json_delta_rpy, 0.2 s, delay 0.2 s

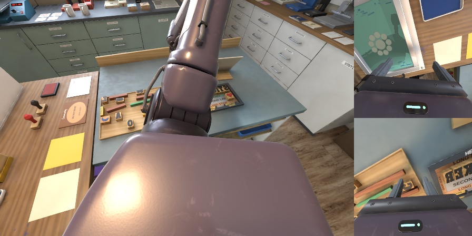R 99 -662 925, 0 1 -100, -100 0 0, 52. L 507 70 1037, 0 0 -100, 0 -100 0, 110. Base. Head -85 53. Camera 60 -77 1424, 5 -59 -80, -100 -9 0

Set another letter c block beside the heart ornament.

{"right": {"position": {"x": 1.9, "y": 4.1, "z": -6.7}, "rotation": {"roll": -0.1, "pitch": -0.2, "yaw": 1.5}}}
